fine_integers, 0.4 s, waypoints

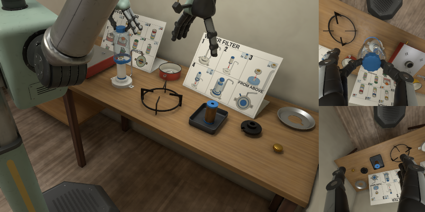R 457 -341 1230, 0 0 -100, 0 100 0, 126, tips 0 -75 145, 23 74 147, 0 74 147, -23 74 147. L 496 157 1117, 1 -1 -100, -54 84 -1, 35, tips 0 27 144, 23 -81 144, 0 -26 146, -23 -88 141. Base. Camera -116 -848 1550, 52 60 -60, 77 -63 4
45678,-34063,123046,2,-31393,-29,12610,0,-7531,14509,2303,7363,14674,0,7363,14674,-2303,7364,14674,49586,15668,111703,-8857,30072,-146,3532,0,2668,14410,2303,-8075,14423,0,-2634,14597,-2303,-8783,14083,0,0,0

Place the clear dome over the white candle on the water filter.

45652,-34120,123052,0,-31407,-15,12610,0,-7528,14510,2303,7360,14675,0,7360,14675,-2303,7360,14675,52010,21235,110629,-16298,26803,-131,2039,0,-667,12797,2303,-8031,14445,0,2462,11497,-2303,-8917,14022,-37,17,15
